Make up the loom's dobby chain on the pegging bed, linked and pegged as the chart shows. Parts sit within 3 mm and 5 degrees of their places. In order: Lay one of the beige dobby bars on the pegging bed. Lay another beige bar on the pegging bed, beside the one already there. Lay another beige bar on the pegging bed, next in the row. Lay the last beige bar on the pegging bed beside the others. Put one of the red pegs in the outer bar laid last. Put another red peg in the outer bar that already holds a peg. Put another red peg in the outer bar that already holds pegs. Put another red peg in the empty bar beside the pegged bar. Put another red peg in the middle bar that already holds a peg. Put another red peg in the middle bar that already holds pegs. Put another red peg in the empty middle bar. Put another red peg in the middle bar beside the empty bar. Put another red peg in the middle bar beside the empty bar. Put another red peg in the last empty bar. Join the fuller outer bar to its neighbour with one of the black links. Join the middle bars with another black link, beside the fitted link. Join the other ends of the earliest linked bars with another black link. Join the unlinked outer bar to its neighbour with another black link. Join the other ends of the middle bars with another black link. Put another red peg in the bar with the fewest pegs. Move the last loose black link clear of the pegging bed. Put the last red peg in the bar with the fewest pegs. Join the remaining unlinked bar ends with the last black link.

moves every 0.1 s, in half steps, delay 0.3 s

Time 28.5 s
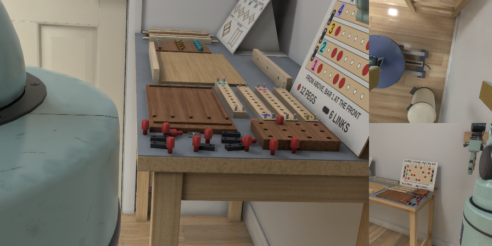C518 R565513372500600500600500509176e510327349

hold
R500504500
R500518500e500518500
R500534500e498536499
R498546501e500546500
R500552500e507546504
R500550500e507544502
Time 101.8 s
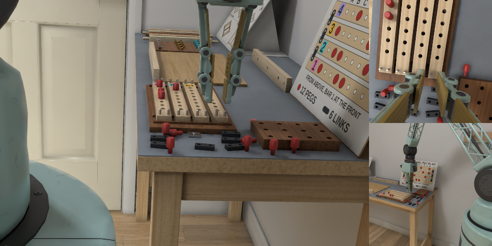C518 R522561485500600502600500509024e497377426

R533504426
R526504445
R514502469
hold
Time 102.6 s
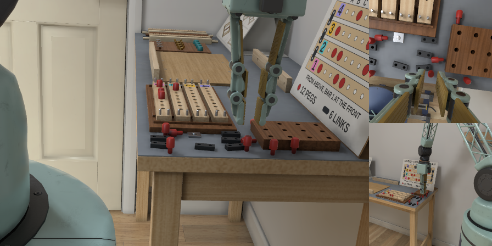C518 R532562462500600501600500509024e505372415

R500526500
R502548499
R502546499
R499524498
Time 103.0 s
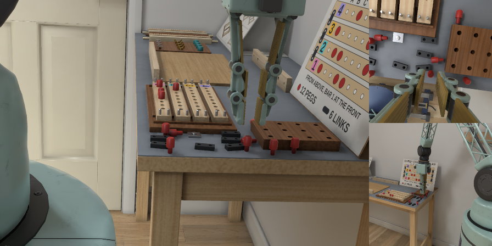C518 R532564462500600500600500509024e506374417

R500512500
R500510500
hold
R500500500
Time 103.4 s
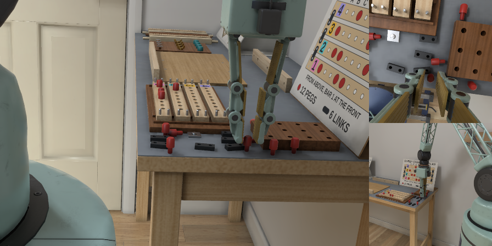C518 R532571462500600500600500509024e508378422

hold
hold
R500500500500500500476
hold
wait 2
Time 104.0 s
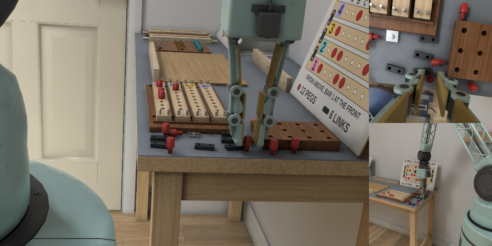C518 R532572462500600500600500509024e509379422

hold
hold
hold
hold
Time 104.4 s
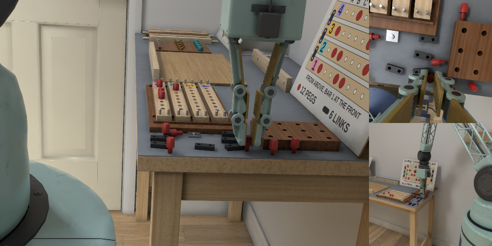C518 R532572462500600500600500509013e509379422

R500486500
R500470500
R500456500
R499454504
R488460524
R477472550
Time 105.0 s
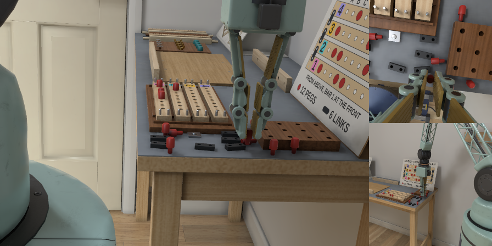C518 R532566462500600500600500509013e506375418

R463486575
R457492589
R453496597
R453498597
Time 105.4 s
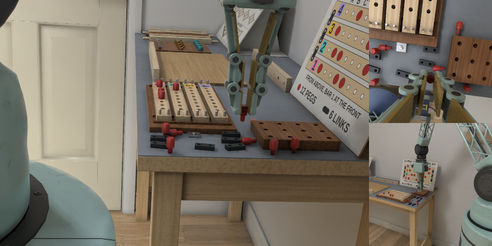C518 R527559472500600499600500508013e500373419

R453502597
R452502595
R453502597
R455502596
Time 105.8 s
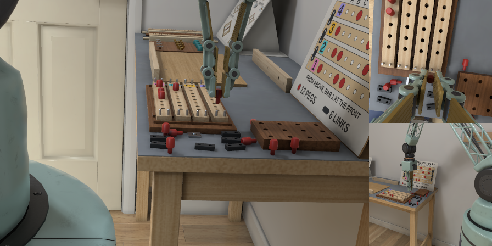C518 R517558493501600498600499509013e492379429

R455502596
R454504594
R460508580
R470508561
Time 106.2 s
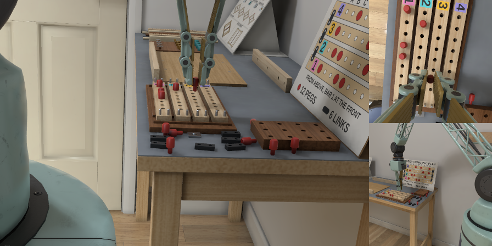C518 R507558514501600498600500508013e485386440

R487506533
R496502509
hold
hold
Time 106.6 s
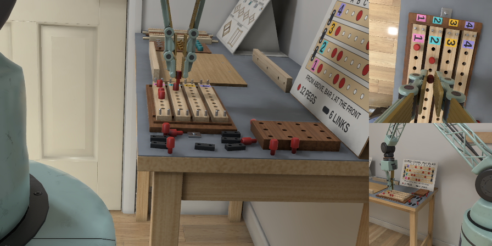C518 R500560527501600498600499509013e481393447

R500518500
R500534500
R501534502
R500520500
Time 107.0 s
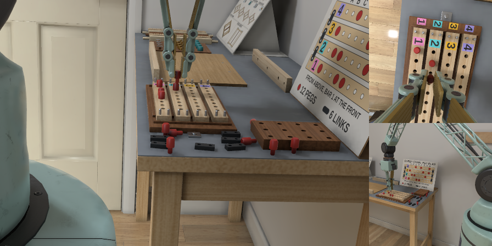C518 R500561527500600500600500509013e482393447

R500514500
R500516500
R500512500
hold
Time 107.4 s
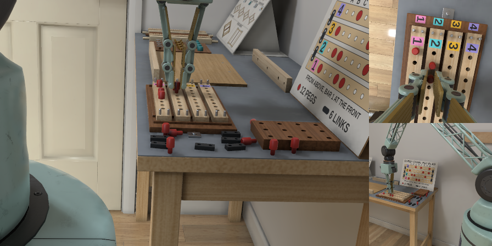C518 R500567527500600500600500509013e482396449

hold
R499502498500500500511
hold
hold
hold
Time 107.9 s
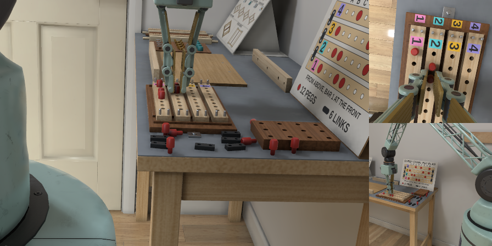C518 R500568527500600500600500509013e482396450

hold
hold
R500482500
R501466496
R501466473
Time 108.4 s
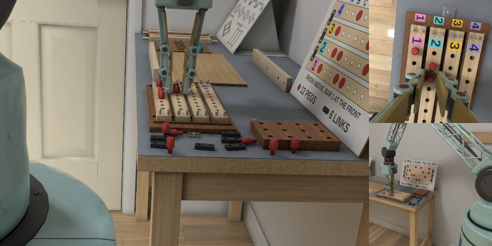C518 R500568527500600500600500509024e482397450

R499482446
R498490420
R499490401
R498494392
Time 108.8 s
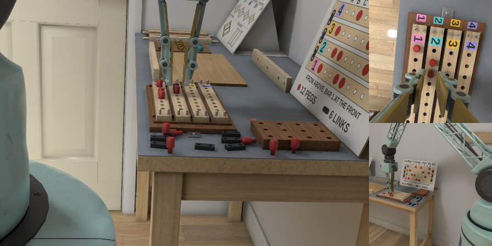C518 R500563523500600500600500509024e482390444

R498498392
R499500394
R499500394
R497500395
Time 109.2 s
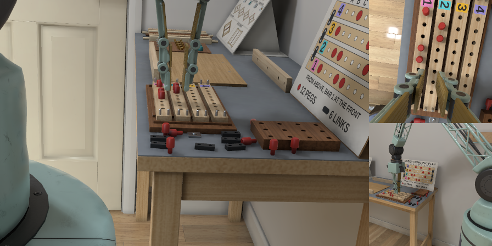C518 R500561502500600502600499509024e482379433

R496500393
R498500392
R499502396
R498504413
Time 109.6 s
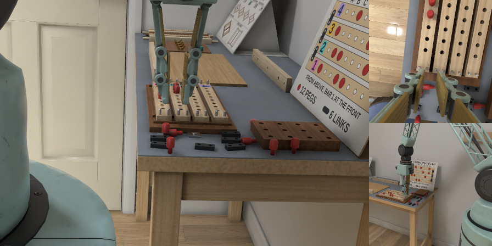C518 R499561478500600502600500509024e484371423

R498504434
R500504465
hold
R501502502
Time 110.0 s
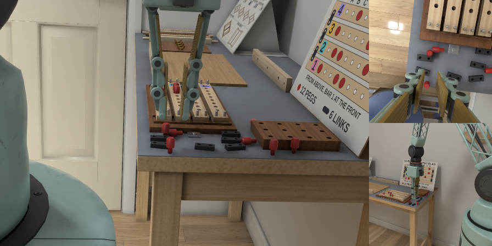C518 R499562457500600502600500509024e485367416

hold
R500504500
R498524501
R498544501
